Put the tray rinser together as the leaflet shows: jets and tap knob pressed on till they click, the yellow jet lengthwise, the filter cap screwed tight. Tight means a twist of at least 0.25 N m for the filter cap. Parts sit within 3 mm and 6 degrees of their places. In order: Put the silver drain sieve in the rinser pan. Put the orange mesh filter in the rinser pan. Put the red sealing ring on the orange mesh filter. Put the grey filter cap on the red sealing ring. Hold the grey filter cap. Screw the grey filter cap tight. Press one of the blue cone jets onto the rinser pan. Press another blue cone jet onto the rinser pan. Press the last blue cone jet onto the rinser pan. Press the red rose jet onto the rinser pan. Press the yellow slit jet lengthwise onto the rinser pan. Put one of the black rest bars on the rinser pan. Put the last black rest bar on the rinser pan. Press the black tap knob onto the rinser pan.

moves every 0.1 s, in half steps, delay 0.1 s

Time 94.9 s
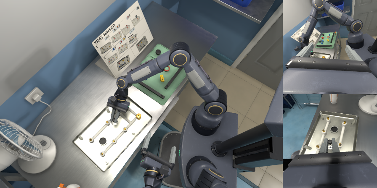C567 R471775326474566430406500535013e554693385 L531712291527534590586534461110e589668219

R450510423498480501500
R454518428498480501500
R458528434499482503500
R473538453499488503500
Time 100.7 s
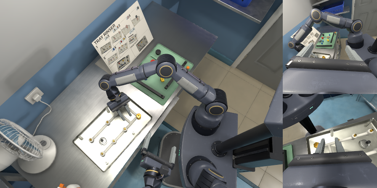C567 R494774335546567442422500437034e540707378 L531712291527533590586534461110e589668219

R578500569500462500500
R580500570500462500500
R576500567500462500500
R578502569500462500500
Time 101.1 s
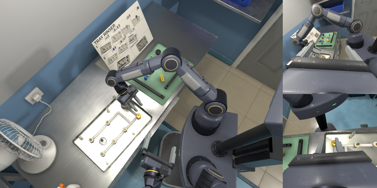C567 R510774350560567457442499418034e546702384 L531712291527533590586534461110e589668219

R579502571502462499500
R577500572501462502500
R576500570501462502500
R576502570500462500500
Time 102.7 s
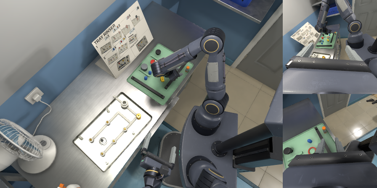C567 R572775410563569535549500413034e587677392 L531712291527533590586534461110e589668219

R564514563500464500500
R552522552498472501500
R535528537498482501500
R517522520501490502500
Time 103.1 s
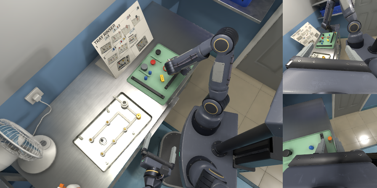C567 R584778422554569548568499426034e598673389 L531712291527533590586534461110e589668219

R506508506
hold
R504500502500500500500
hold
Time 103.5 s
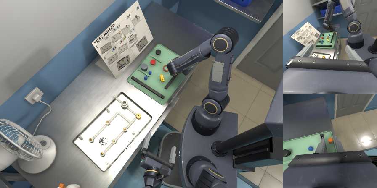C567 R585780423552569550570500428034e598674390 L531712291527534590586534461110e589668219

R505502504
R519508514
R531518526
R527530523
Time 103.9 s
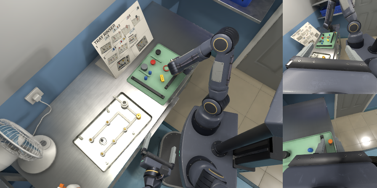C567 R587781425552569550570500428034e598674390 L531712291527533590586534461110e589668219

R512540511
R505544504
R504540502500500500467
R504524502
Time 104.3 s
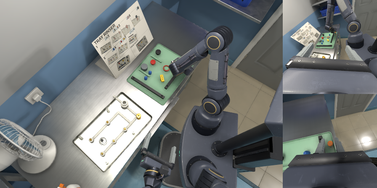C567 R590789428552569550570500428034e594677395 L531712291527534590586534461110e589668219

R503510501
hold
hold
hold
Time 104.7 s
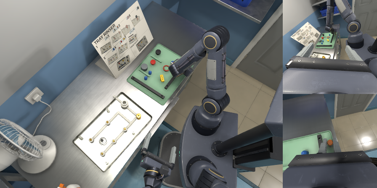C567 R590791427552569550570500428019e591679397 L531712291527534590586534461110e589668219

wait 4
R502502503
R502504503
hold
hold
R501476502498494501500
R496450500498488501500
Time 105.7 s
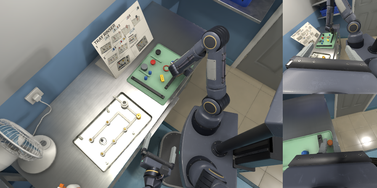C567 R590791428552569550570500428019e591679397 L531712291527534590586534461110e589668219

R483436492500478500500
R469436484500468500500
R453444475500464500500
R443460470500466500500
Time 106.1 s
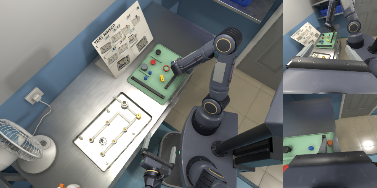C567 R585778425543569558581500441019e603671387 L531712291527533590586534461110e589668219

R430470464500466500500
R424480459500466500500
R417486451500464500500
R413494449500464500500
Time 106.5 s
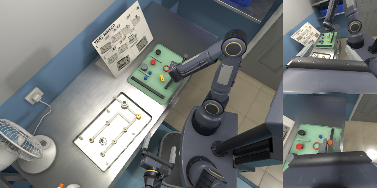C567 R570771417526569567593500464019e605670383 L531712291527534590586534461110e589668219

R411498446498464501500
R412500447498466501500e437518517
R411502446500466500500e431520515
R412504447500468500500
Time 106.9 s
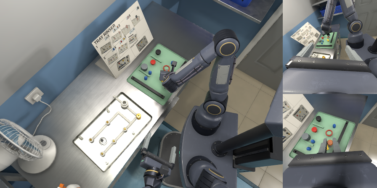C567 R550770405507569572600499490019e596671385 L531712291527534590586534461110e589668219

R409502444498466501500
R407500443499466503500 L504498502
R411500446499466503500
R412502445500466500500
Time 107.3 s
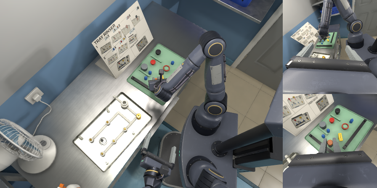C567 R530770392489569571599499515019e583675385 L531712291527534590586534461110e589668219

R410502441500466500500
R409500444498466501500
R411500443498466501500
R414502444499466503500
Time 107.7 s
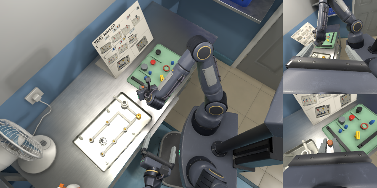C567 R510770379472569566592499539019e571679383 L531711291527534590586534461110e589668219

R418504446499468503500e444532486
R423508450500470500500
R436514460500476500500
R456518471499482503500
